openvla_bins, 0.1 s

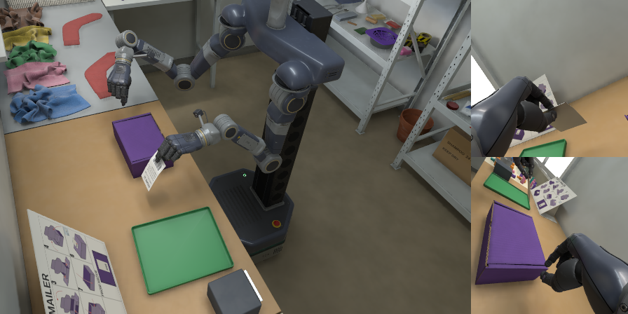R -432 -216 1469, -11 88 47, -1 47 -88, 2, tips 16 35 124, 16 59 126, 7 43 74, -10 40 66, -21 39 59. L -240 9 1208, -69 69 24, 50 21 84, 0, tips 15 -42 123, 16 -53 125, 6 -45 63, -10 -43 56, -22 -42 50. Base. Camera 1087, 10 -69 -72

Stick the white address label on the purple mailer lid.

128 128 128 128 128 128 4 128 128 128 128 128 128 128 128 128 128 128 128 128 128 128 118 112 143 128 127 129 0 128 128 128 128 128 128 128 128 128 128 128 128 128 128 128 128 128 128
